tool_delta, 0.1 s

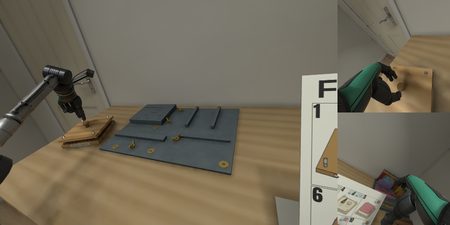R 458 -8 -60, 26 90 34, 55 -43 72, 96, tips 15 -12 123, 21 106 124, 4 106 125, -13 107 122, -28 104 102. L -438 225 611, 0 100 2, 65 2 -76, 36, tips 15 -21 125, 24 -72 126, 6 -72 125, -10 -40 66, -22 -39 59. Base. Head 39 11. Camera 330, -8 42 90, 98 20 0

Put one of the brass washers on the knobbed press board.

R500500500t500500500 L500500500500500500499t500500500i500500500m500500500r500500500l501501500 B493509500 E500500
